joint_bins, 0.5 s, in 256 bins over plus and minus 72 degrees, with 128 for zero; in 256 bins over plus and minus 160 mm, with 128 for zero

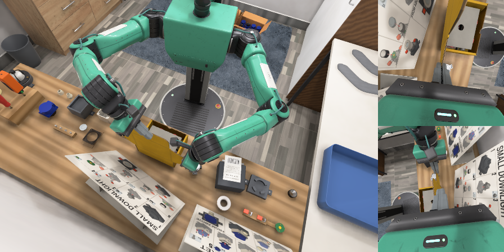R joints 102 22 -74 67 -68 84 -31, 706 -28 337, 8 57 -82, 99 -15 -1, 0. L joints 89 24 -69 69 -83 98 -54, 704 107 193, -6 -32 -95, -98 18 0, 2. Torso joints 512. Base. Camera 965 154 964, -47 -8 -88, -26 97 5

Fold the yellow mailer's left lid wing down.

123 135 124 147 126 118 137 0 128 128 128 128 128 128 128 0 129 128 128 128
